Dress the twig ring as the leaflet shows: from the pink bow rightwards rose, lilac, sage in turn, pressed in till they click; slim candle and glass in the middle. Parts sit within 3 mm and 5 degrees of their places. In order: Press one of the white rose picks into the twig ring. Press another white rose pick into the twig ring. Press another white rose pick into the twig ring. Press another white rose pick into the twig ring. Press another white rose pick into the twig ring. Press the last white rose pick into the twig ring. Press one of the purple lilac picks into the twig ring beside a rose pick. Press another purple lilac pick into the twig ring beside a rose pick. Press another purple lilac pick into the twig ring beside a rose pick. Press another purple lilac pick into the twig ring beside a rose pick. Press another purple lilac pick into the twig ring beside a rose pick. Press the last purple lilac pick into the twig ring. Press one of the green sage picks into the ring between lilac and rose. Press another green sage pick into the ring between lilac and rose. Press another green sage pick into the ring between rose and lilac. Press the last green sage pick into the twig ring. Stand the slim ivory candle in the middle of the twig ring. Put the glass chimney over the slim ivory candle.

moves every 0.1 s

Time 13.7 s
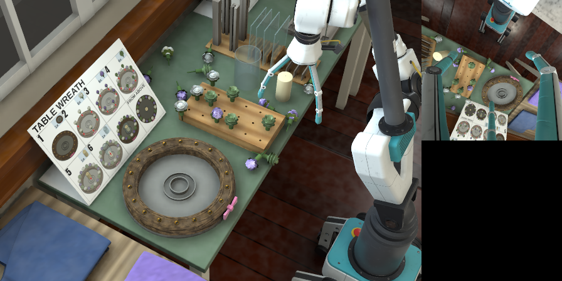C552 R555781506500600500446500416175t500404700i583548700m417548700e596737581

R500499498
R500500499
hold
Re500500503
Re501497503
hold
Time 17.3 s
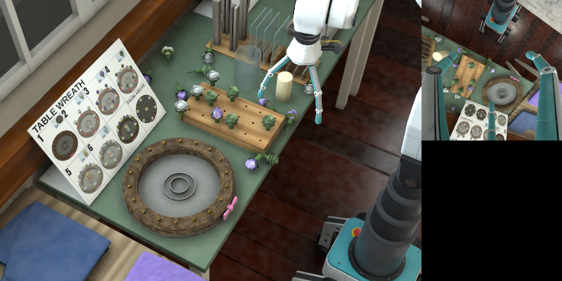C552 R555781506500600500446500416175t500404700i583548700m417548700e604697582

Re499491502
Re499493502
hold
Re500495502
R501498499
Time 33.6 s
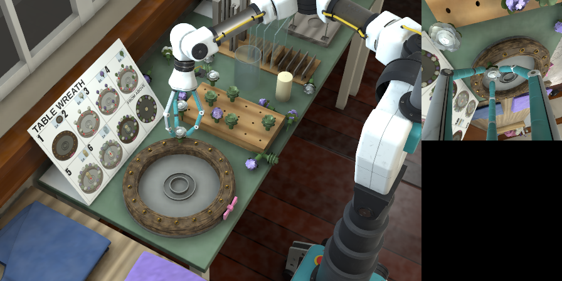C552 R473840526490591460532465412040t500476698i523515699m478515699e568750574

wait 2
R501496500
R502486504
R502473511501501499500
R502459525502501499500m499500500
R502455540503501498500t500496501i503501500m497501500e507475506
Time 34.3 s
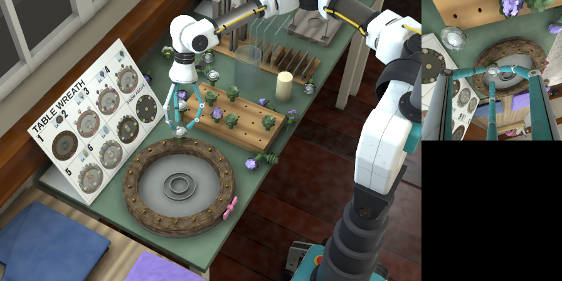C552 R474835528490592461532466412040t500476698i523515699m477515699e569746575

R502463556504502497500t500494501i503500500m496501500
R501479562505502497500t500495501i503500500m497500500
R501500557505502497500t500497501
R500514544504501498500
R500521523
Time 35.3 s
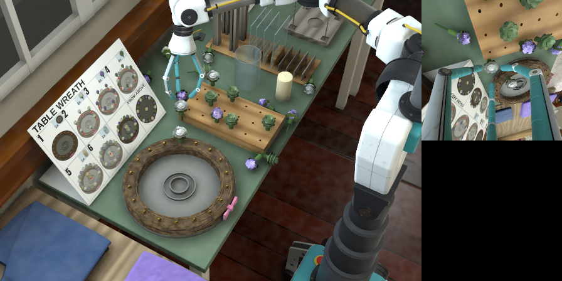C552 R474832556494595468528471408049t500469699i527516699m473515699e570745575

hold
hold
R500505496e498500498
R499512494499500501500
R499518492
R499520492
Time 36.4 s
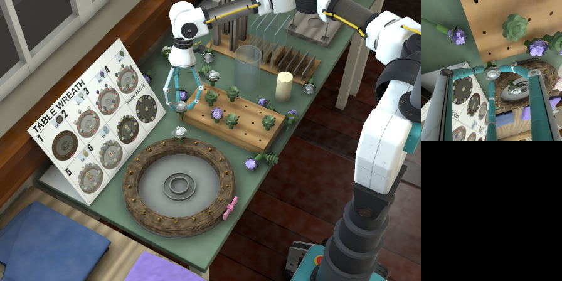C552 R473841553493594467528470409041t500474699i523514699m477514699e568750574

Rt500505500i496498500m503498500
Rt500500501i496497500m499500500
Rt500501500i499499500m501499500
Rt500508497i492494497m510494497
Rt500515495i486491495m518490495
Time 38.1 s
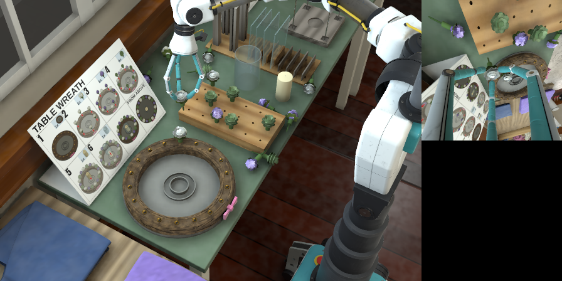C552 R475827551492594468526471408035t500477699i520512699m479513699e572742577

R534470452499510501500e532479519
R540476443498511501500e534481518
R543485437498511500500t500511497i485492495m515489495
R544492436498511500500t500512497i484492495m516489495
R544500436498511501500t500514496i482490493m518487493
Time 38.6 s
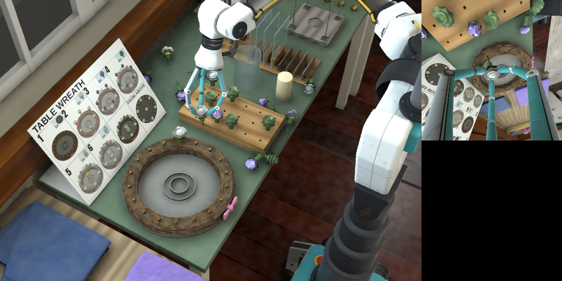C552 R492817525484594469510470405035t500477699i520513699m478513699e585733584

R542507440498511501500i482490494e514501506
R535516449497509501500i483490494m519488493e507507503
R526523462497507500500
R515525477498504500500
R507522489
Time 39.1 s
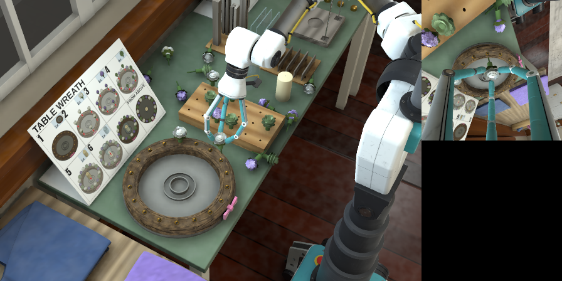C552 R504826507480593468499468405034t500477699i519512698m478512699e588736586

R502514495
hold
hold
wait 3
R500499500
R500500500
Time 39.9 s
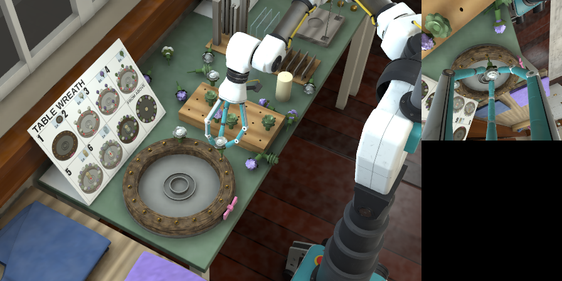C552 R505828506480593468499467405034t500477699i519512698m478512699e588739586

hold
hold
Ri484489494m520489493
hold
hold
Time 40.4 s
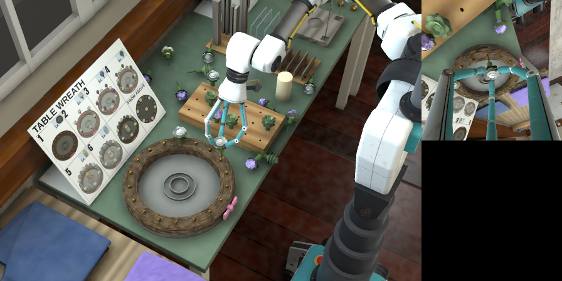C552 R505829507480593468499467405034t500477699i520512698m479513699e588739586

R501500499500500501500t500520493i475485490m527484489
R503502499501500504500t500523492i472484488m530482487
R504504499501500506500i471483488m531482487
R505505498501500507500m531481487
R504505498500500506500
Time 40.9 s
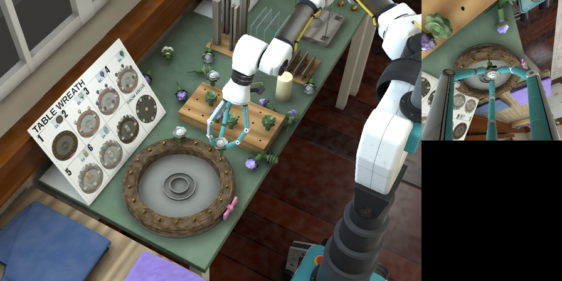C552 R505830507474592469501468405033t500478698i519512698m479513699e591741587

R503506498
R501506498
R500506499
R500507499
R500506499
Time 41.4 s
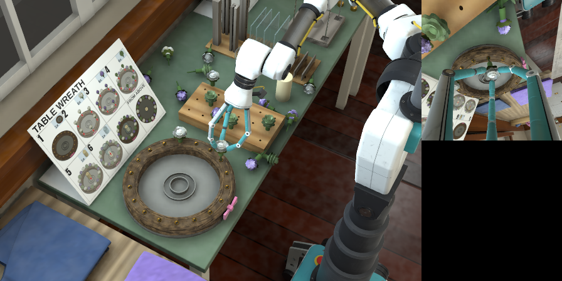C552 R506833507472591469502468405033t500478698i519512698m479513699e593744588

R500506498
R500506498
R500506498
R501506499
R501506499
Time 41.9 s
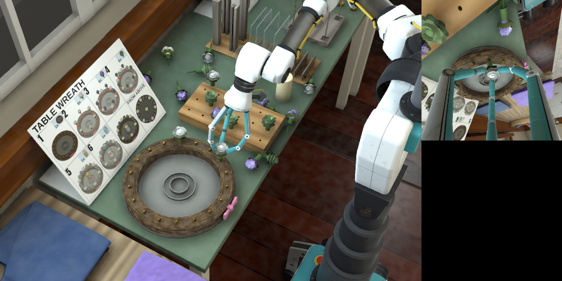C552 R505836507472591469502468405033t500478698i519512698m479513699e592746587

R501506499
R500506498e500501500
R500506498
R500506498i471484488m530480486
R500506499
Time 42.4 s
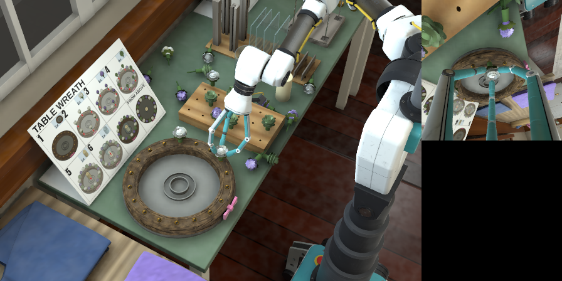C552 R505839507472591469502468405033t500478698i519512698m479513699e592747587

R500506499t499524492i469482487m533479485
R501507498t499527490i466480484m537477482
R501509498t499531489i462477482m541475479
R500511498t499532488i460476480m543473477
R501512498m544473477
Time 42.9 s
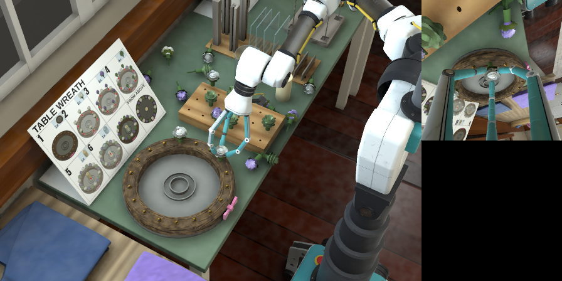C552 R505840507471590469503468405033t500479698i518513698m478513698e592748587

R499500499500500500500t500532487i461475480m543475479
R500499498
hold
hold
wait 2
R500499499
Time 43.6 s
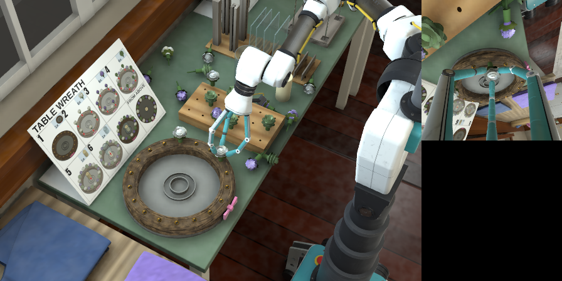C552 R505840507471590469502468405033t500480697i518513698m479513699e592748587

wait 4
R500499498t500518494i477486491m524485491
R500500497t500502500i498499500m502499500
R500500497501500499500t500499500i501500500m499500500
Rt500499500i501501500m499501500
Rt500499500i501501500m499501500
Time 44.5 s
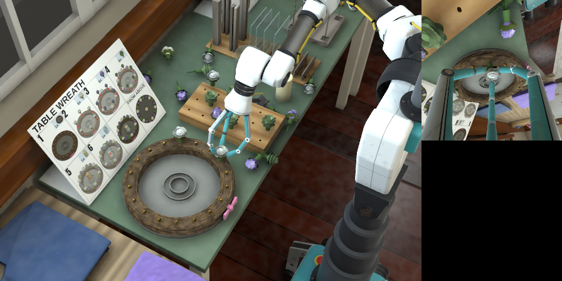C552 R505840507471591469502468405037t500477698i520514698m477514699e592748587

hold
hold
Rt500501499
R502494500
R504484505
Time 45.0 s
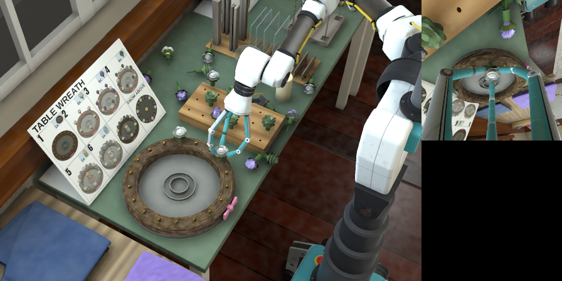C552 R506840507472591469502469405039t500476698i520514698m476515699e592748587

R506475518
R505473538499499500500t500499501i502500500
R502478558498498499500t500495502i505501501m498501500
R499486574498497499500t500494502i505501501m497501500
R496491581498496499500t500495501i504501501e532490507
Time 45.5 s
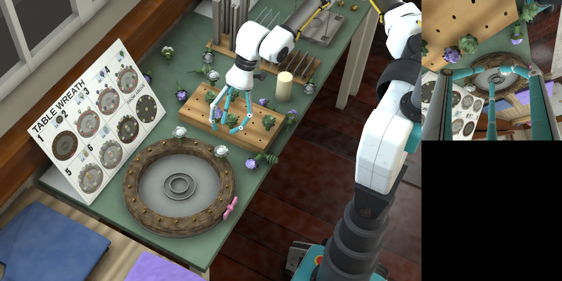C552 R507831526472590467504467406045t500472699i524515699m474516699e605741591

R496494584498496499500e526494505
R495494585498497499500t500498500e518498503
R495495585498497499500i501500500e511503502
R495496584499497499500e500504500
R495496582499497499500e493506499
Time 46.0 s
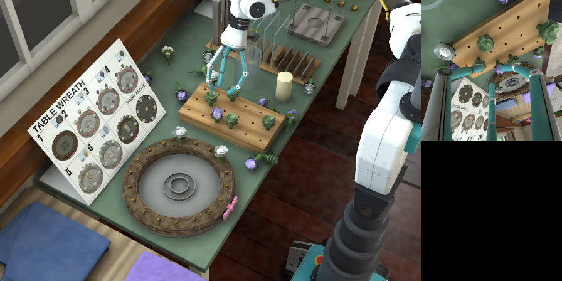C552 R505829560475589463508463407049t500469699i526515699m473516699e612740592

R495497576499497500500e485506498
R496500565499497500500e480509497
R496504548499498500500e479508496
R495509526
R496511510
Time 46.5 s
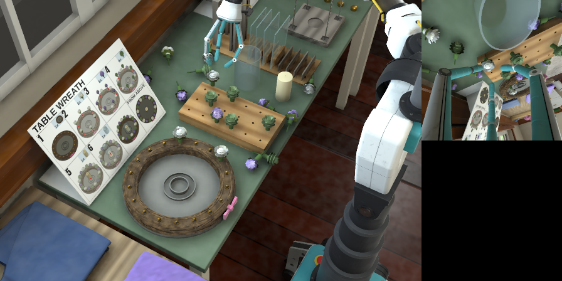C552 R503830590477588459511460409050t500469699i527515699m473516699e605743591

R498508500
R499502499501500500500
hold
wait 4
R501498498
hold
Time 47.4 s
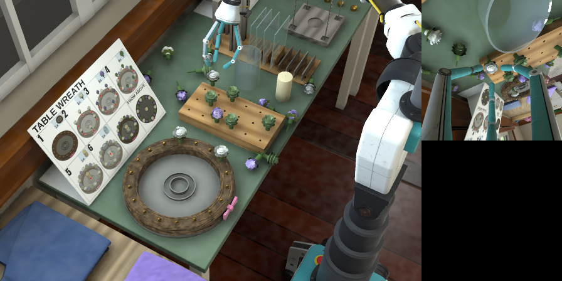C552 R502832591477588459511461409050t500469699i527515699m473516699e604744591

hold
hold
R499506495
R497512492
R495518489
R495519489500500501500
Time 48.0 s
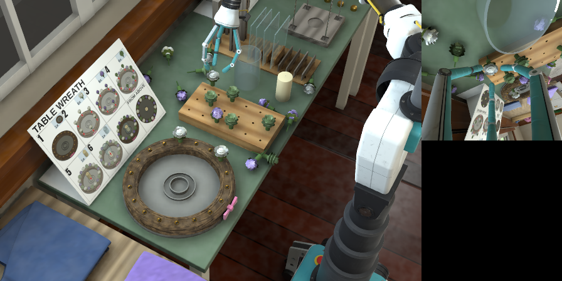C552 R502835589477588459511461409050t500469699i527515699m473516699e603746591

R496516490
R497512492t500502500i498499500m502499500
R498507495t500505500i496498500m504498500
hold
Rt500504500i496498500m503498500
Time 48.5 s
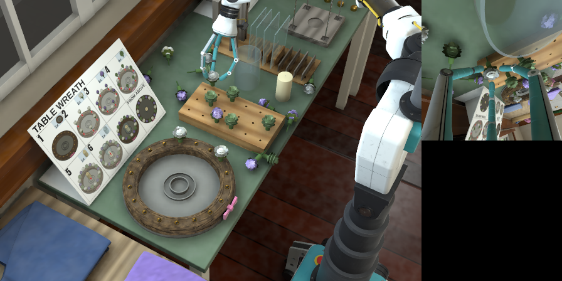C552 R500841587476588459512461409042t500473699i523514699m476514699e601749590

Rt500504500i496498500m503497500
Rt500505500i496498500m503497500
Rt500499500i496498500m499500500
Rt500503499i496497499m504497499
Rt500510497i488493496m513492496
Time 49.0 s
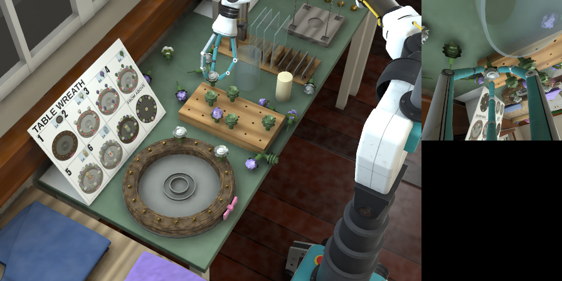C552 R500841587476588459512461409038t500474699i520512700m476514700e601749590

Rt500514496i486491495m518490495
Ri486491495
Ri485491495
hold
Ri485492495
R501497498
